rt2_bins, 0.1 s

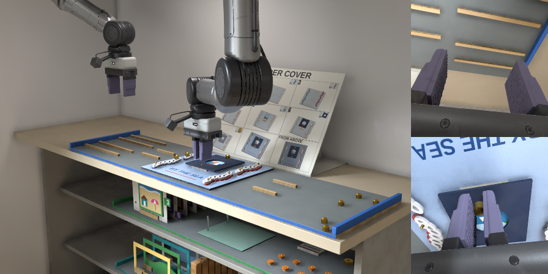R 175 4 56, 0 -1 -100, -2 100 -1, 12. L 151 340 197, 0 0 -100, -2 100 0, 67. Base. Camera -747 -977 415, 67 71 -22, 72 -69 0

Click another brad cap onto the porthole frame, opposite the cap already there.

0 128 129 128 128 128 128 255 128 128 128 128 128 128 74 128 128 128
